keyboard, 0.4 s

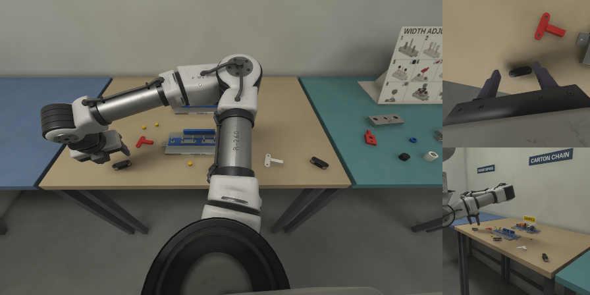R -343 453 326, -13 94 32, 92 0 39, 68. Camera 508, 0 78 62, 100 0 0

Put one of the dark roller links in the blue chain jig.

> d7 f18 s5 q1
